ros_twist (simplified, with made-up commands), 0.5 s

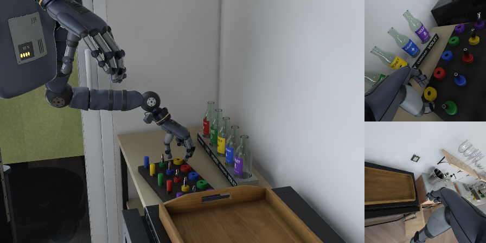R 456 -255 565, 0 0 -100, 100 0 0, 96, tips 15 -12 123, 21 106 124, 4 106 125, -13 107 122, -28 104 102. L 341 478 47, -1 0 -100, -98 -18 0, 44, tips 15 -17 124, 24 -76 126, 6 -76 126, -10 -40 66, -21 -39 59. Base. Camera 939 -1048 819, -33 87 -36, 93 36 0

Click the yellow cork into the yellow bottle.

right_twist: {linear: {x: 0.000, y: 0.000, z: 0.000}, angular: {x: 0.00, y: 0.00, z: 0.00}}
right_gripper: {position: 0.096}
right_thumb: {thumb_x: 0.000, thumb_y: 0.000, thumb_z: 0.000}
right_index: {index_x: 0.000, index_y: 0.000, index_z: 0.000}
right_middle: {middle_x: 0.000, middle_y: 0.000, middle_z: 0.000}
right_ring: {ring_x: 0.000, ring_y: 0.000, ring_z: 0.000}
right_little: {little_x: 0.000, little_y: 0.000, little_z: 0.000}
left_twist: {linear: {x: 0.000, y: 0.000, z: -0.016}, angular: {x: 0.00, y: 0.00, z: 0.00}}
left_gripper: {position: 0.026}
left_thumb: {thumb_x: 0.000, thumb_y: -0.010, thumb_z: 0.000}
left_index: {index_x: 0.000, index_y: 0.018, index_z: 0.000}
left_middle: {middle_x: 0.000, middle_y: 0.016, middle_z: 0.000}
left_ring: {ring_x: 0.000, ring_y: 0.000, ring_z: 0.000}
left_little: {little_x: 0.000, little_y: 0.000, little_z: 0.000}
cmd_vel: {linear: {x: 0.000, y: 0.000}, angular: {z: 0.000}}
